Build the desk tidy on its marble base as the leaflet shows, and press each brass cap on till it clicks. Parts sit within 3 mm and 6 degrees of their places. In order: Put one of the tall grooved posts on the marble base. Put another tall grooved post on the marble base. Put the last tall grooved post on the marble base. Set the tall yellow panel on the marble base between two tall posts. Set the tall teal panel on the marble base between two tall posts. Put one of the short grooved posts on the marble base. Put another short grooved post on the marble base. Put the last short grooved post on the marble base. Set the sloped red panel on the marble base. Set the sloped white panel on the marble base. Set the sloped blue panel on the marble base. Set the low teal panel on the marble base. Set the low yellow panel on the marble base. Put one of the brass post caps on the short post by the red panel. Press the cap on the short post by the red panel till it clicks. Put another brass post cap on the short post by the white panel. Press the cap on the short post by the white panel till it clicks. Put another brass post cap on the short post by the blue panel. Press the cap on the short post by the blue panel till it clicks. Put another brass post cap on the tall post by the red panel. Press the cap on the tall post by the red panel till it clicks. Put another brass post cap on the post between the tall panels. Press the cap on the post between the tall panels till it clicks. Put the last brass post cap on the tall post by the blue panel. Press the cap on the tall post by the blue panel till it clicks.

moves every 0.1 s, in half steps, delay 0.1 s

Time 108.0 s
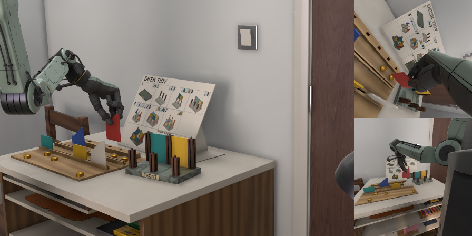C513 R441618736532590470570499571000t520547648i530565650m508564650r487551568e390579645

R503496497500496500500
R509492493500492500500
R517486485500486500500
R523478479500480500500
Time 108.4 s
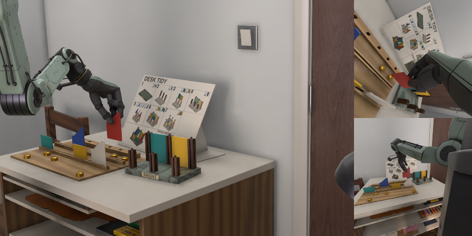C513 R442617735534590472567499575000t520547648i530565650m508564650r487551568e390579644

R530472475500474500500
R535468471500468500500
R539466468500464500500
R540464466500464500500
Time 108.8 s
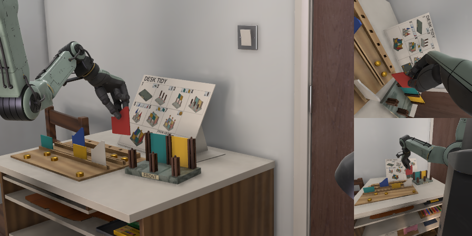C513 R449610730539590480549499587000t520547648i530565650m508564650r487551568e391581636

R542462465500464500500
R542462465500464500500
R543464467500462500500
R545464467499462498500
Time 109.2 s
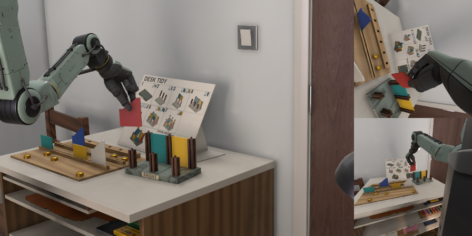C513 R458602723543590492523498597000t520547648i530565650m508564650r487551568e392582629

R545464467499464498500
R542466465500464500500
R543476467500464500500
R543486467498466501500
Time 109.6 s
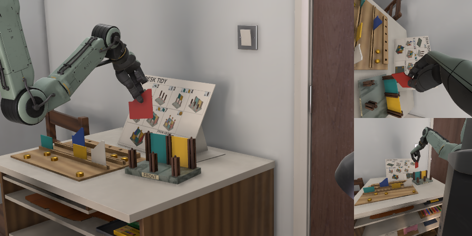C513 R468594716544590505494498600000t520547648i530565650m508564650r487551568e396582628

R546496466498466501500
R548506464500464500500
R550516463500462500500
R552520462498462501500
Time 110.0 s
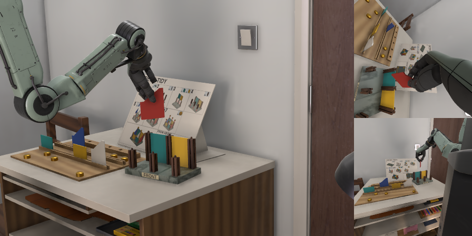C513 R478595709541590516467498594000t520547648i530565650m508564650r487551568e404581629

R551522461498464501500
R550522463500464500500
R552522462500464500500
R552522462498464501500
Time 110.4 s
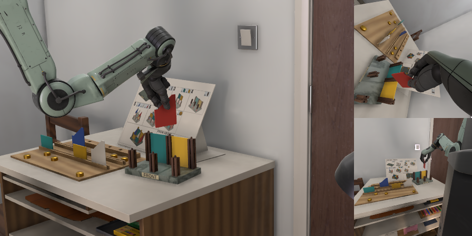C513 R489599701535589528442498581000t520547648i530565650m508564650r487551568e416578630

R546522466498466501500
R541520470498470501500
R534518474498476501500
R526516480500480500500
